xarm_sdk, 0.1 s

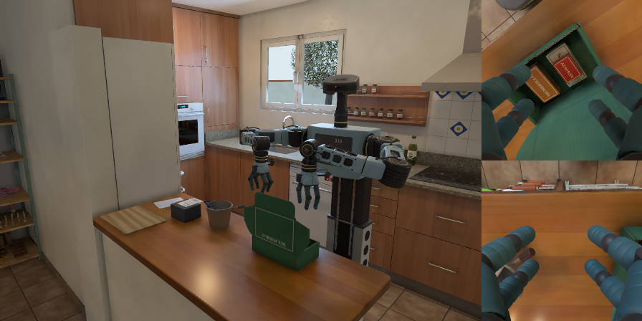R 368 -229 1136, 1 -2 -100, 0 100 -2, 46, tips 18 -31 131, 19 31 131, -19 31 131, -19 -31 131. L 435 88 1164, 0 0 -100, 55 83 0, 55, tips 19 35 131, 19 -35 131, -19 -36 131, -19 35 131. Base. Camera 1469 779 1627, -68 -70 -23, -72 69 -1
right.set_servo_cartesian([368.1, -228.7, 1135.7, -179.1, 0.5, -180.0])
right.set_gripper_position(349)
right.move_thumb(18.5, -31.2, 131.5)
right.move_index(18.6, 30.8, 130.8)
right.move_middle(-18.6, 30.7, 131.1)
right.move_ring(-18.6, -31.1, 131.4)
left.set_servo_cartesian([435.4, 88.1, 1164.0, 179.9, 0.1, 146.5])
left.set_gripper_position(416)
left.move_thumb(18.7, 35.4, 130.8)
left.move_index(18.6, -35.4, 130.8)
left.move_middle(-18.6, -35.7, 130.9)
left.move_ring(-18.6, 35.3, 130.7)
base.move(0.0, 0.0, 0.0)

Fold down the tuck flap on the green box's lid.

right.set_servo_cartesian([385.2, -224.4, 1135.1, -177.1, 2.9, -172.9])
right.set_gripper_position(344)
right.move_thumb(18.4, -30.2, 131.5)
right.move_index(18.6, 30.3, 131.1)
right.move_middle(-18.6, 30.3, 131.1)
right.move_ring(-18.6, -31.1, 131.5)
left.set_servo_cartesian([446.3, 84.3, 1181.6, 178.0, 1.0, 139.0])
left.set_gripper_position(342)
left.move_thumb(18.7, 30.4, 130.8)
left.move_index(18.6, -30.4, 130.8)
left.move_middle(-18.6, -30.6, 130.9)
left.move_ring(-18.6, 30.3, 130.7)
base.move(0.0, -0.1, 0.0)
